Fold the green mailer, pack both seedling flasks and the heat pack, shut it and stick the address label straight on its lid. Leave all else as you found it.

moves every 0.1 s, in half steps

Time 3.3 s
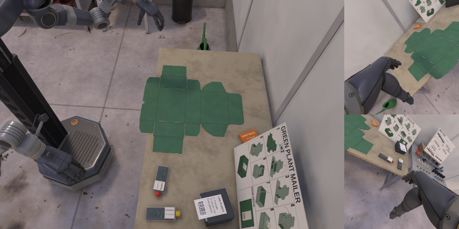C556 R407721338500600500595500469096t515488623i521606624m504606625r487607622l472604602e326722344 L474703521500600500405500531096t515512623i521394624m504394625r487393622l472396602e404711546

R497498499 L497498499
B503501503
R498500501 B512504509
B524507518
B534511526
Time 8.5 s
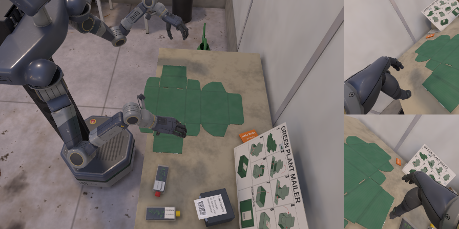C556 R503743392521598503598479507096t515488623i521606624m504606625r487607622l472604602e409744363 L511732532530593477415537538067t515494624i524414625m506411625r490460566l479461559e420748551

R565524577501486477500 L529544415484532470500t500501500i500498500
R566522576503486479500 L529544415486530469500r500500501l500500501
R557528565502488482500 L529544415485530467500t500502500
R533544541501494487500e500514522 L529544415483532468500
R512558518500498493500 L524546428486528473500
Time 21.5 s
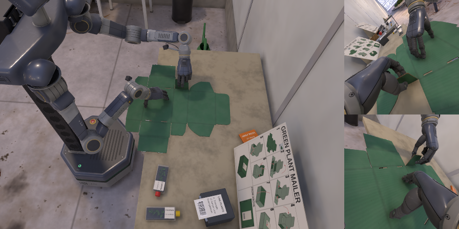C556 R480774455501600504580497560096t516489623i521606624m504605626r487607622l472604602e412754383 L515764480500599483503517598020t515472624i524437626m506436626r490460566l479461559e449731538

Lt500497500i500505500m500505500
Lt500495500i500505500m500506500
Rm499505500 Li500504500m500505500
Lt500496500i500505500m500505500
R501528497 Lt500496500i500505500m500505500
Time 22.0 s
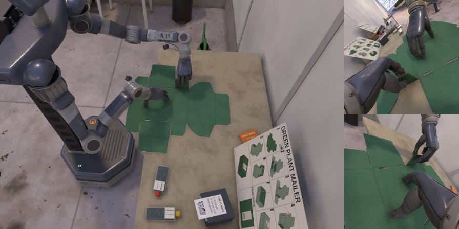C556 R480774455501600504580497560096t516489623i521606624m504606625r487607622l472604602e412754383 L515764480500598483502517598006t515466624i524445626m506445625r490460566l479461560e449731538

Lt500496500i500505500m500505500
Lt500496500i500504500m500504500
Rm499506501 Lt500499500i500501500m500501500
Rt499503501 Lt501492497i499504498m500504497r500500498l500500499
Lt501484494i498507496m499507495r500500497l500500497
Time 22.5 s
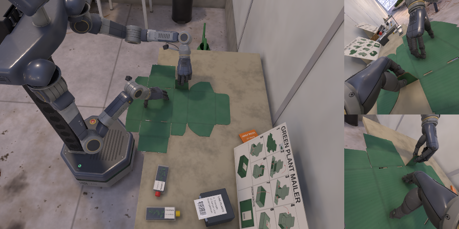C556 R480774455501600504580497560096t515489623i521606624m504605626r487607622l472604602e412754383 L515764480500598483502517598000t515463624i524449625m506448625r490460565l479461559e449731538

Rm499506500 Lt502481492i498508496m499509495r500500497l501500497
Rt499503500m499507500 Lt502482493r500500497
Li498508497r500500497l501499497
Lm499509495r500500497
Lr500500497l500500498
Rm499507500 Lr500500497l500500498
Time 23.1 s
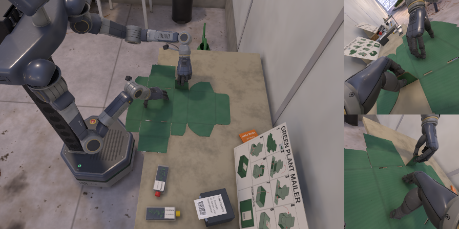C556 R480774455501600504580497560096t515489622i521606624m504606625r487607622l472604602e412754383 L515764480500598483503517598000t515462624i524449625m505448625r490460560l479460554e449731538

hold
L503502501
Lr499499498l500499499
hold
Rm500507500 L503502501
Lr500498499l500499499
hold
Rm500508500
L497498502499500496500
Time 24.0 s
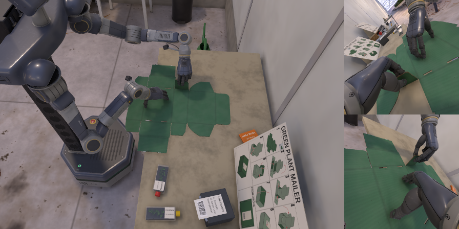C556 R480774455501600504580497560096t515489622i521606624m504606625r487607622l472604602e412754383 L515764480500598483503517598000t515462624i524449625m505448625r490457556l478458551e449731538

L477490501500500478500
Rm499508499 L453482503498500462500
L440484505497500456500
L435492503497502456500e404568519
R501528497497500507500 L433502502496502459500e397566505
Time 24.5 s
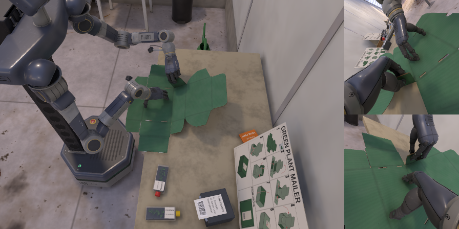C556 R480774455500600504580497560096t515488622i521606624m505609624r487607622l472604602e412754383 L504761481535592481509517598000t513462624i524450625m505449624r490457556l478458551e430746544

Rt499504501 L433512502496502459500
Rm498504501 L438524501498502458500
L442534501498502458500t506482493
Rm498503501 L450542501498500458500
Rm498503501 L460542498500500464500
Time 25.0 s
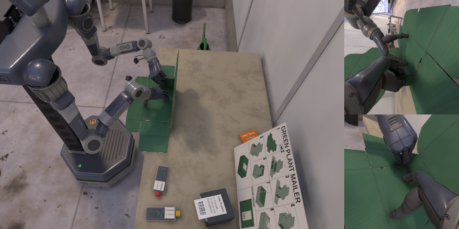C556 R480774455500600504580497560096t515488622i521606624m504609625r487607622l472604602e412754383 L491768482569569479515515598000t512462624i524450625m505448625r490457556l478458551e397763529

Rt499504501m498502501 L476524497499502481500
L491510497t505488496i498505498m500506497
L501500497501502512500t503497499i500501499m500501499e519496543
Rm498501502 L505490497502502521500t502501500i500499500m500499500
Rm498500502 L511486498501500523500t501502500i500497500m500497500
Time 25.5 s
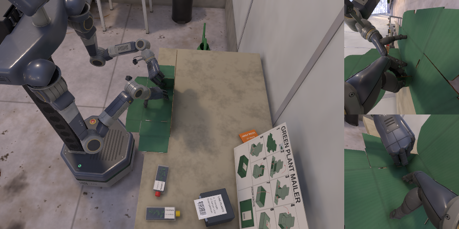C556 R480774455501600504580497560096t515488622i521606624m504609625r487607622l472604602e412754383 L491767481567571479515515598001t511464624i524449625m505447625r490457556l478458551e394763527

L512484497501500523500t501500500i500499500m500499500
Rt499505501 L516486499500500522500t501501500i500498500m500498500
Rm499499501 L517488500500500522500t501507500i501489500m500491500r500501502l500501501
L514492500500500522500t502516501i501482501m500482501r500503503l501503503
Rt499504501m499498501 L514492500502500521500t502513501i500483501m501484501r500502506l501502505
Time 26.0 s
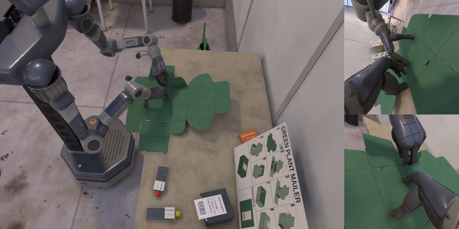C556 R480774455500600504580497560096t515488622i521606624m504609625r487607622l472604602e412754383 L493765481552583479512517598020t513472624i525437625m505437625r490459558l478460552e409757541

L514492500502500521500m501490500r500501504l500501503
Rm498497502 L513492498501500519500i499496500l500500502
L509496499501500512500t501501500r500500502l500500502
Rm498497502
Lr500500502l501500502
Rm499496502 Lr500500502
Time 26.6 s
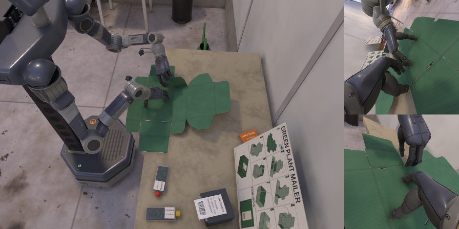C556 R480774455501600504580497560096t515488622i521606624m504608625r487607622l472604602e412754383 L495763481541589480510517598037t515479625i524427626m506427625r490460565l479461558e417753544

Lr500500502l500500502
Lr500500502
Rm499495502 Ll500500501
hold
hold
hold
Rm499494502
hold
hold
Rm498493503
hold
hold
hold
Rm499492502
hold
hold
Rm499492503
Rm499491503
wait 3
Rm499490503
hold
hold
R498528494
hold
Rm499489502
hold
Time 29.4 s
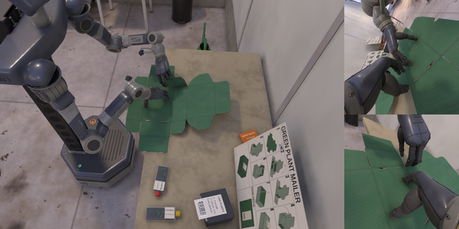C556 R480774455501600505580497560096t515488623i521606624m504608625r487607622l472604602e412754383 L495763481541589480510517598037t515479625i524427626m506427625r490460566l479461560e417753544

L498500501t500502500i500498500m500498500
L480480521497500502500t500506500i500493500m500494500
L457458544493500505500i500494500
Rm498488503 L441462555480502516500
L434484552465502531500
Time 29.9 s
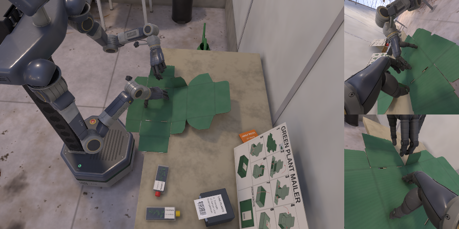C556 R480774455501600505580497560096t515488623i521606624m504608625r487607622l472604602e412754383 L485756490534589470509529595049t515485625i524421626m506421625r490460566l479461560e411754545

L434498552458502538500
L433502551455502538500
L426518551452502533500
Rm499487503 L418538551449500525500
L429558538454498517500
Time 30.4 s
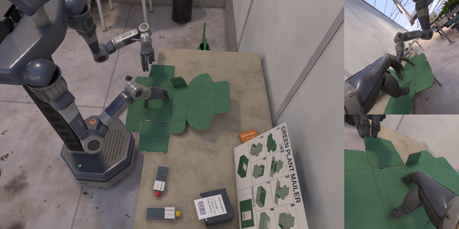C556 R480774455501600505580497560096t515488623i521606624m504608625r487607622l472604602e412754383 L464761503511574433496567574049t515485625i524421626m506421625r490460566l479461560e395761534

L446576520463500510500
L466582499475502505500
Rm499486502 L482576481485502503500
L493550461494500502500
L496518445
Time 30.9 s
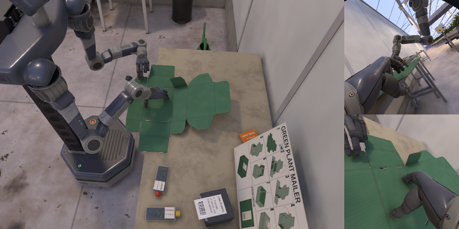C556 R480774456501600504580497560096t515488623i521606624m504607625r487607622l472604602e412754383 L457778498509561421493579560049t515485625i524421626m506421625r490460566l479461560e390764521

L498478455
L499444477t500497500i500503500m500502500
Rm500485503 L499430484506500501500t500494500i500502500m500501500
L498432472513500501500t501488498i500504499m500504499r500499498l500499498
L498446451518500502500t501484497i499506499m500506499r500500497l501500497
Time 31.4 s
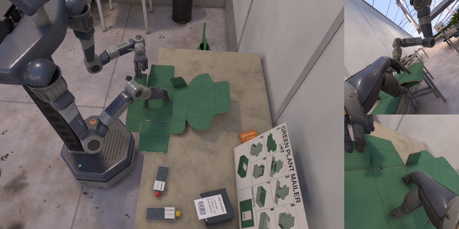C556 R480774455501600504580497560096t515488623i521606624m504607625r487607622l472604602e412754383 L457763490508567426493574566040t515479624i524425625m506424624r490460565l478461558e388765515

Rm499485503 L497464432524500503500t502483497i499507499m500507499r500500497l501499497
L495488426526500502500m500504499r500500497l501499497
L495510426523500501500t501496499i500501500m500501500r500500497
L497532432517500503500t500506501i501495501m500496501r500500497l500500498e483496458
L497546446511500502500t500501501i500502500m500502501r500499498l500500498
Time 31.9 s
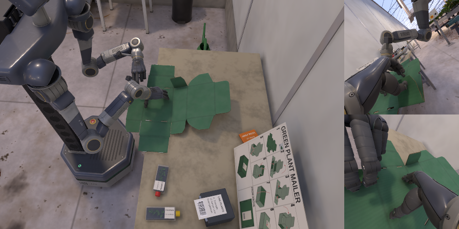C556 R480774455501600505580497560096t515488623i521606624m504607625r487607622l472604602e412754383 L455765471506580441492560580028t516470623i523427625m506427624r490460560l479460554e385764508

Rm499484503 L502522482514500500500t500498500i500504500m500504500l500500499
L502484518523500501500t500495499
L505472543534498504500t500494499i500504499m500504499
L505482547542500505500t500495499i500504499m500504499r499499499
L504494538539504490500t500494499i500504499m500504499r499499498l500499499
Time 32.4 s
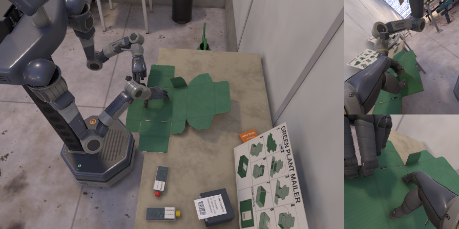C556 R480774455501600504580497560096t515488623i521606624m504607625r487607622l472604602e412754383 L456763479505594467491534594013t516463622i523435624m506434624r490458559l479460554e390764521

Rm499483503 L501502526530510473500i500503500m500503500
L496508519521514464500t500496499i500503500m500503500
L496508515519514460500i500503500
L498506511512510472500t500495499i500504499m500504499r500499499l500500499
Lt499510504i501497502m500498502r500501504l501501503
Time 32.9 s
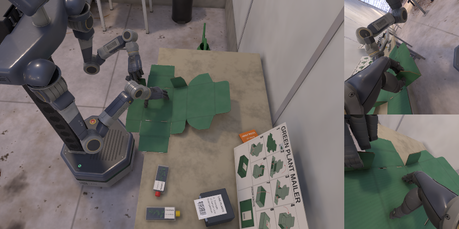C556 R480774455501600505580496560096t515488623i521606624m504607625r487607622l472604602e412754383 L456764484530593480509518598003t516458621i523440623m506439623r490458558l478459552e387764513

L503502501502502499500t499507504i501499502m500501502r500502508l501502507
Rm499483503 L502500499t499504503i500501502m500502502
Lt500497501i500505500m500504500
Lt500495500i500507500m500505500
Lt500494500i500507500m500505500
